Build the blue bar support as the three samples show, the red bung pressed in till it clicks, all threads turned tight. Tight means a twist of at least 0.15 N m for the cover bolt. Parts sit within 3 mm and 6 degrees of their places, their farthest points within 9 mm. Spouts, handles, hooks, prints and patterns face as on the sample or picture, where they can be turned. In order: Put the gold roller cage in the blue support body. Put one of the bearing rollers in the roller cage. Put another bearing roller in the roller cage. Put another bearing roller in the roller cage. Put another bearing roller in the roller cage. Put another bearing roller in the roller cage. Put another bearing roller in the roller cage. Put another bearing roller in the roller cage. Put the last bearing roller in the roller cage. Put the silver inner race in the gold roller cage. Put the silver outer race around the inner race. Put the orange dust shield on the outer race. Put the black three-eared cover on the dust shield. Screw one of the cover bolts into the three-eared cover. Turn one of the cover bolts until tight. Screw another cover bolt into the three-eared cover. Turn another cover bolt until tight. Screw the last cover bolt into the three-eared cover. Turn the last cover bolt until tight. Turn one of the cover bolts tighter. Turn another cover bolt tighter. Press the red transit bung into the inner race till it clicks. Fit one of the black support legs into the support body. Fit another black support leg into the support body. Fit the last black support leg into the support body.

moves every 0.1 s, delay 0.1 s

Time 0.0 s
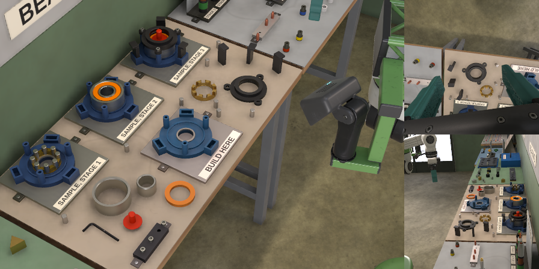C547 R576758606500600500478500403094e655718577

hold
R500497500
R500491500e500492500
R500486500e500486500
R500487500e501486500
R500494500
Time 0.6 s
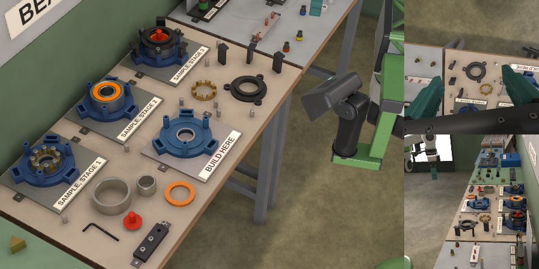C547 R576754606500600500478500403094e655715577

hold
hold
hold
hold
B505506492
B513516477
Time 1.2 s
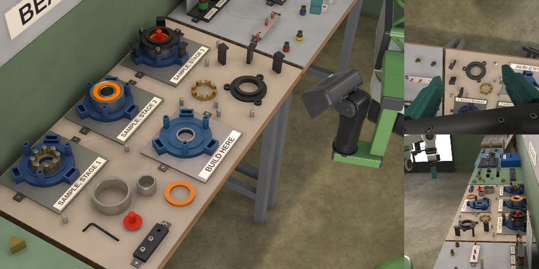C547 R576753606500600500478500403094e655713577

B523527461
B530535449
B535540442
B536542439
B534540442
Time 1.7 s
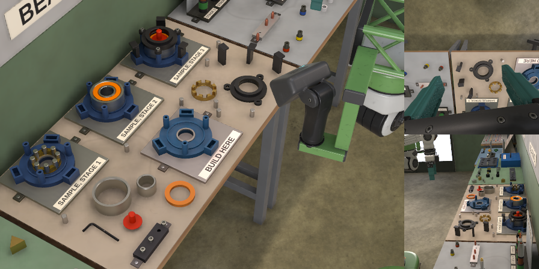C547 R579753611500600500463500407094e652713569

B529534450
B522525463
B512514480
hold
hold
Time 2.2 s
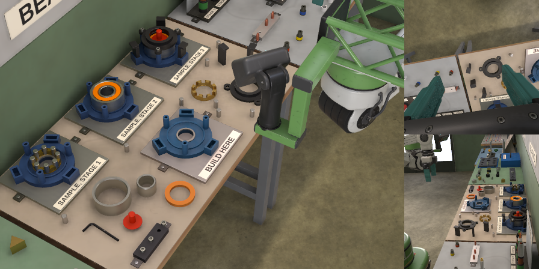C547 R583753615500600500448500415094e649713562

hold
hold
hold
hold
R496502500500499500494
R490506500500498500500
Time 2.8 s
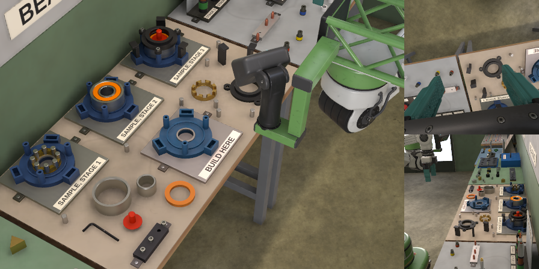C547 R583753615500600500448500415094e649713562

R480513499500498500500
R470518499500498500500
R462523499500497500500e481504522
R457528499500497500500e477505525
R454529499500497500500e474507527
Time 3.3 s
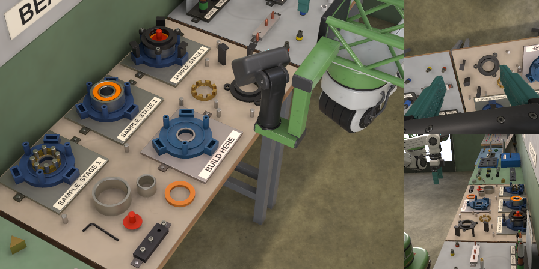C547 R573759615500600499451500413088e643715570

R454530499500497501500e472510528
R454530499501497501500e470511527
R454530499501497500500e467511526
R454530499500497500500
R455531499500498501500
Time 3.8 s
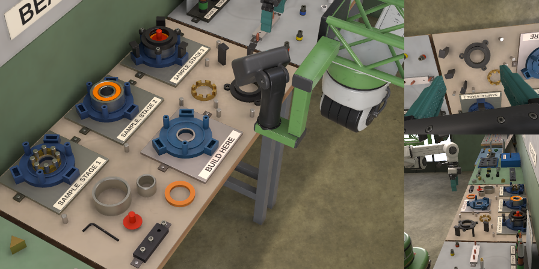C547 R546777614500600500457500410088e627720585

R455531499500498501500
R456532499501497500500e461517520
R456532499501497500500e460516517
R457533499500497501500e460519515
R458534499500497501500
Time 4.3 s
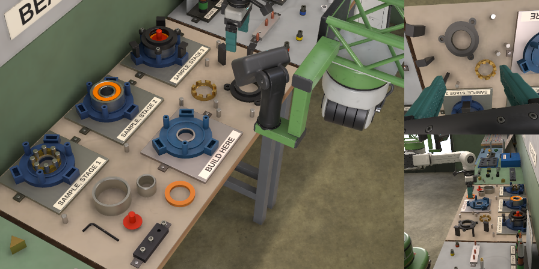C547 R523794614501600500461500408088e606729596

R460534499501497500500
R466533499501497500500
R474530500
R485522500500498501500e486511502
R492514500500498501500e493506501
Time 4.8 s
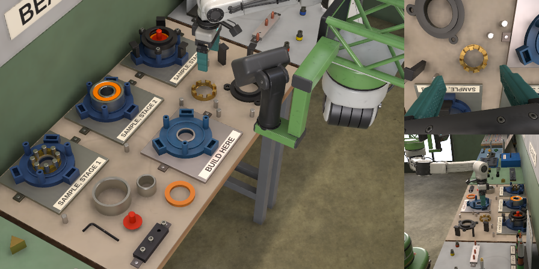C547 R503812614501600500465500406088e587741602

R498506500
hold
hold
hold
hold
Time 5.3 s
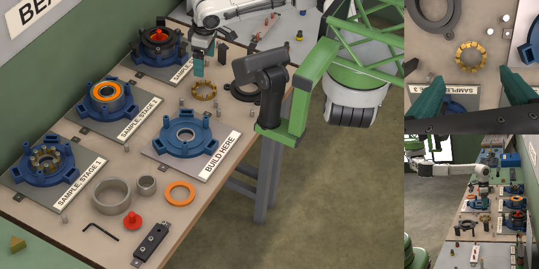C547 R501816614500600500467500406088e586742602

hold
R500499500
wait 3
R501502500
R501506500
R500513500
R500519500
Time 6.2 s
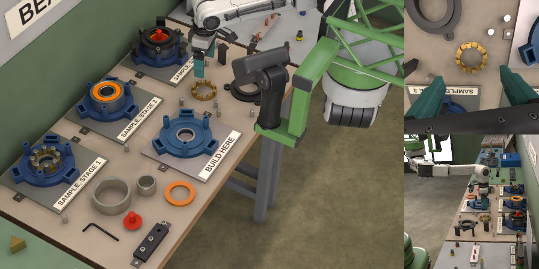C547 R502817614500600500467500406088e586743602

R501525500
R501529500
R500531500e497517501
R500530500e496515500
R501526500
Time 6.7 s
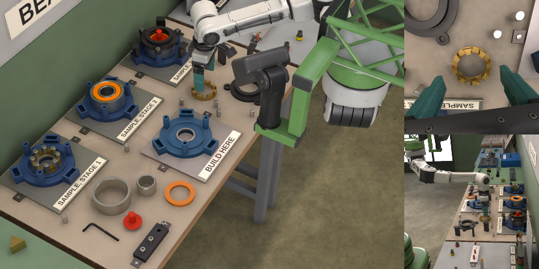C547 R502832614500600500467500406088e585751602

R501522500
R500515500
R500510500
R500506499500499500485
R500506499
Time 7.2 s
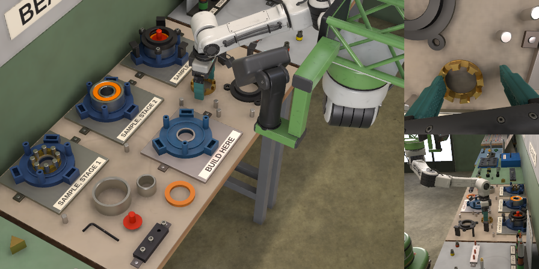C547 R502840614500600501467501406088e584757602

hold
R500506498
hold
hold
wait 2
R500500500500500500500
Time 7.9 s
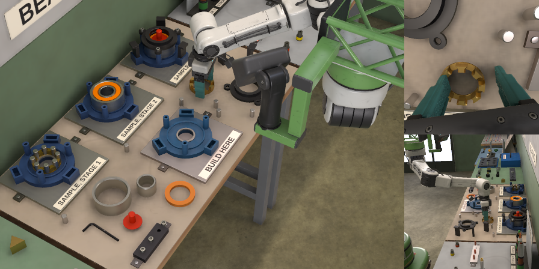C547 R502840615501600502468503405074e583757602

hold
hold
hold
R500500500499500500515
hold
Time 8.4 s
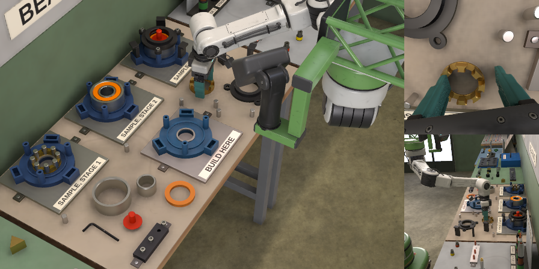C547 R502840615501600503468503405073e583757602

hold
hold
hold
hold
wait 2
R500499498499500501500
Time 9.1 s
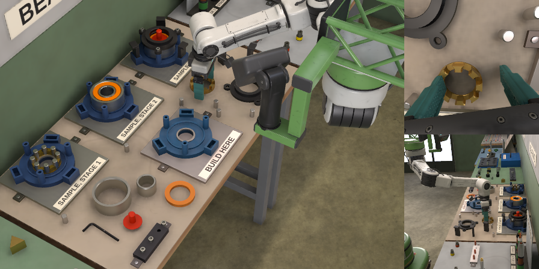C547 R502840615501600502468503405088e583757602

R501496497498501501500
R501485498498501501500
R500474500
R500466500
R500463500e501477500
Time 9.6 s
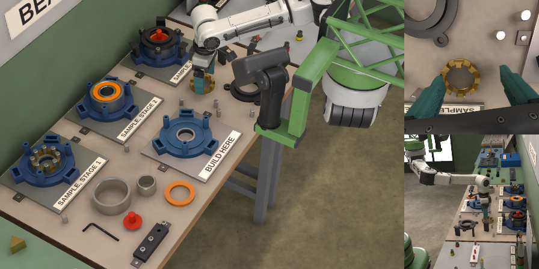C547 R502834614500600500467500406088e585754602

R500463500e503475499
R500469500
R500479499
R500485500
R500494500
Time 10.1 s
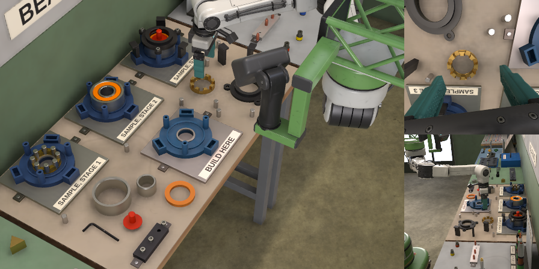C547 R502817614500600500467500406088e586744602

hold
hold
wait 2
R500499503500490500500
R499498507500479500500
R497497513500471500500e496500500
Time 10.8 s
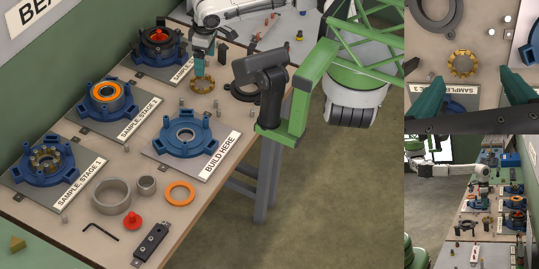C547 R502816614500600500472500404088e586743602

R496498517500468500500e494500500
R497500515500471500500
R499502509500477500500
R499502503501486500500
hold
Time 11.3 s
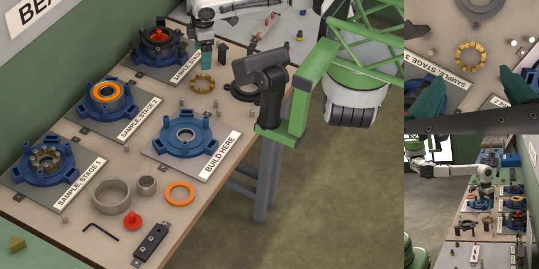C547 R500815621500600500522500403088e584745602

hold
hold
R500503500
R501507501
R501513500
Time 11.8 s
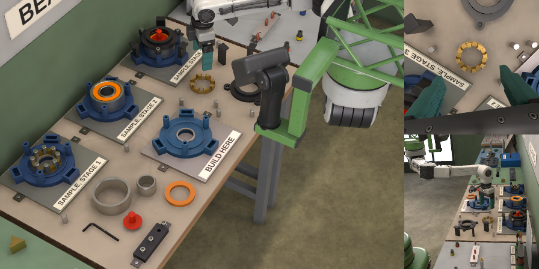C547 R500817621500600500527500404088e584745602

R501518500
R500525500e497513501
R500529500e497515501
R500530500e496515500
R502531500
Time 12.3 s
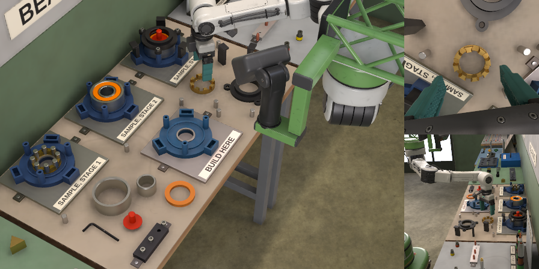C547 R500829621500600500527500404088e583751602

R501525500500500500500
R501523499
R500515500
R500509500
R500504500
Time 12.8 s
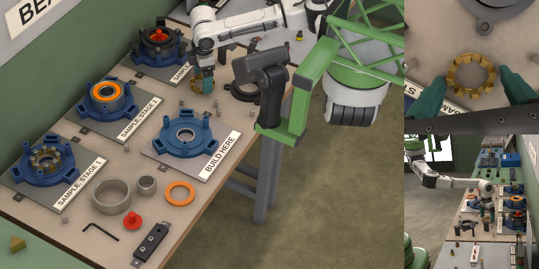C547 R501841621500600500527500404088e582759602

R500501500
hold
R500499500500500500485
R500500500
hold
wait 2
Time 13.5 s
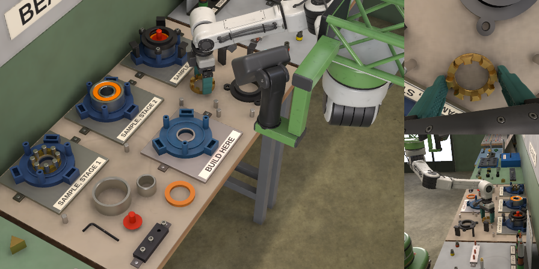C547 R501841621500600500527500404078e581760602

hold
R500500500500500500496
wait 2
R500494499
R500488499
R500476500e503484501
R500466501e504477501
R500457501
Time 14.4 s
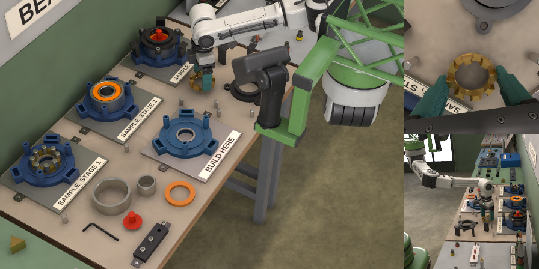C547 R500837621500600500527500404077e582757602

R500454499
R499451494500497500500e502471499
R498453487500495500500e502471498
R494467471500494500500e500479498
R491484455499493500500e495489499
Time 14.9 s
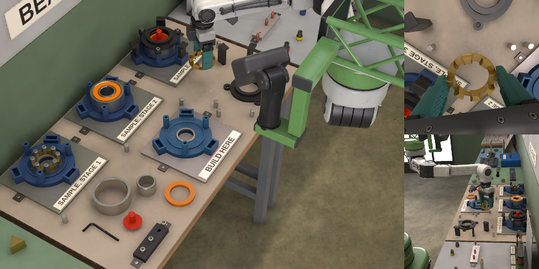C547 R500813619500600501530501405077e584743602

R489497447499493500500e492494499
R489503446500494500500
R489507447500494500500
R489510447499493500500
R490514448499493500500e477507499
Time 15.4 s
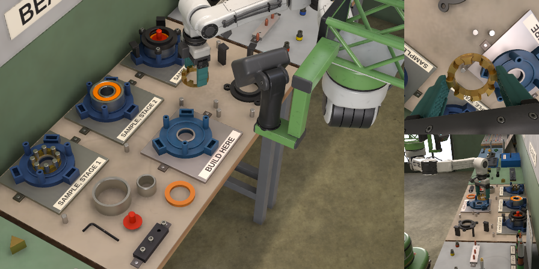C547 R494810593500600501541501409077e579740602

R490517449500494500500e474506498
R490521451500494500500e474510498
R491525456499493500500e473518497
R494529470499493500500e479520497
R497532484500494500500e487521498
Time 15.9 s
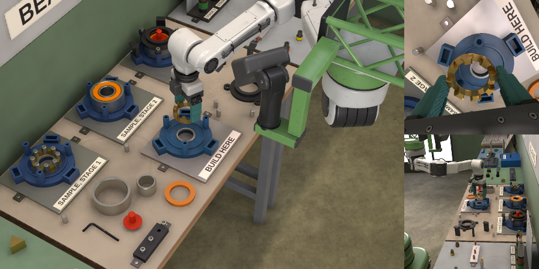C547 R489819569500600500551500414077e566746601

R499526494500495500500e494517500
R500515498500495501500e498509500
R500506500
hold
hold
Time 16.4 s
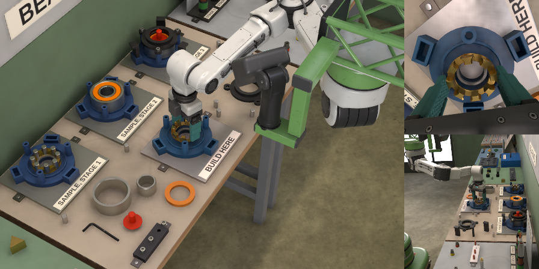C547 R488832562500600500560500420077e563753600

R501499500
hold
R501501500
R501503501500501500500
R501504501
R501505500
R501505500
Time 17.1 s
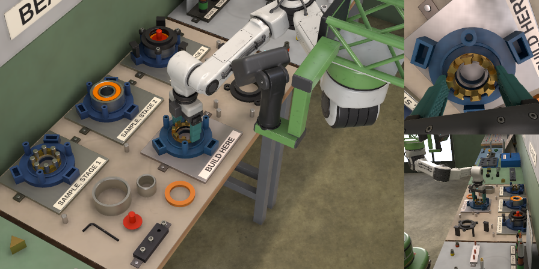C547 R488833563500600500559500419077e563754600

R500504500
hold
R500500499
hold
hold
R500500500500500500510
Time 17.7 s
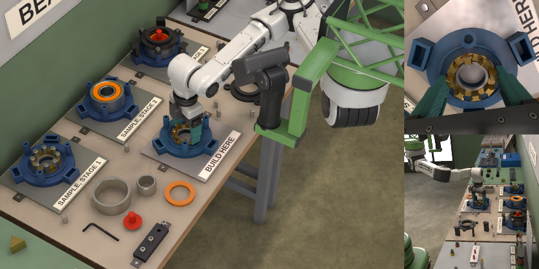C547 R488835563500600500559500419077e563755600

R500500500500500500506
hold
hold
hold
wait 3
R500494500
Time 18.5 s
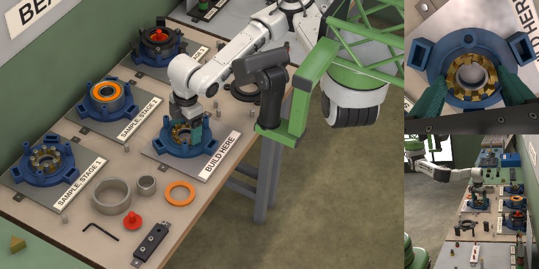C547 R488835563500600500559500419083e563755600

R500486500
R501474500
R505466502500499499500
R520467510500497500500e523476503
R536475519500496500460e543478505
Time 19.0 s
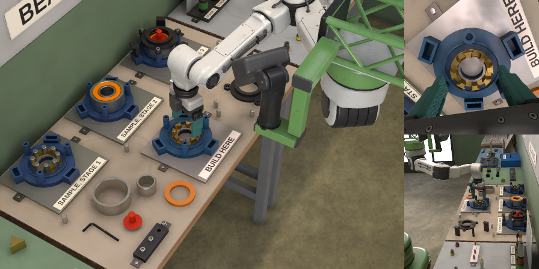C547 R489826563500600500559500420083e565749601

R547486524500496500460e555486504
R550496525500496499460e558492501
R550503526500496499460e559496498
R550507526500496500460e557499493
R549512525500496500463e558502491
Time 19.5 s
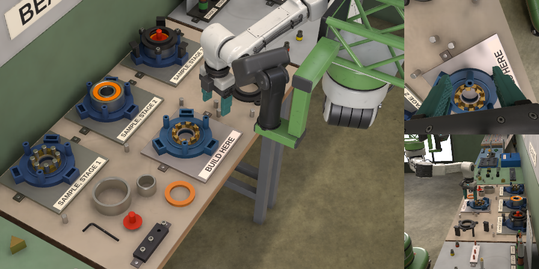C547 R510819573500600500565500424067e592742601

R548516524500496500500e554504488
R541519521500496499500
R532522516500496499500
R519519510500497500500
R509514504500498500500
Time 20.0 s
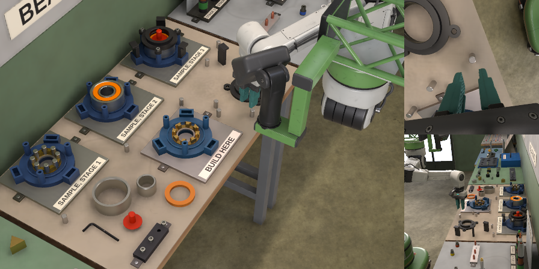C547 R535828586500600500571500429025e617745596

R502507501
hold
hold
R500502501
R501506502
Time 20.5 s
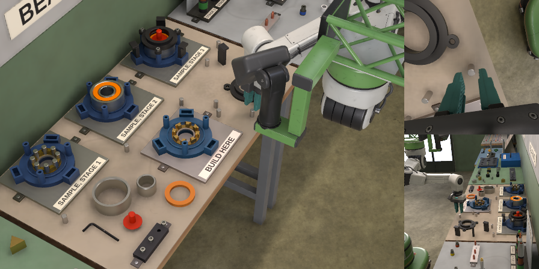C547 R537832587500600500572500431025e619748595

R501512501
R500515500500500500484
R500513500
R500509500
hold
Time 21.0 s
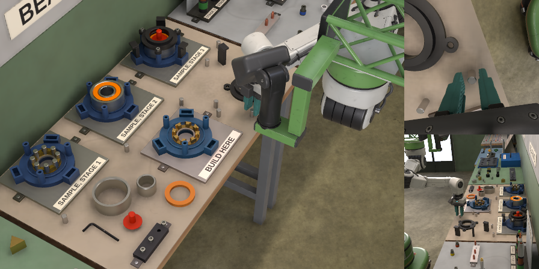C547 R538838588500600500572500431025e619752595

R500501500
hold
hold
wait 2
R500495500
R500488500
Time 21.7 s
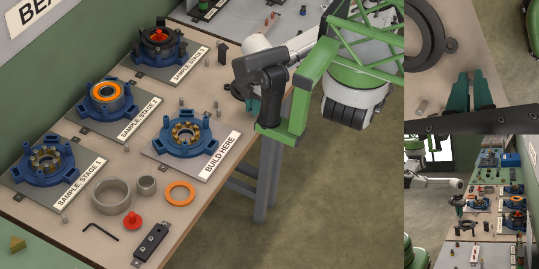C547 R538839588500600500572500431013e619753595

R498478499500499500500
R494469497500498500500
R481465493500497500500
R468467488500496500500e467477509
R459473484500496500500
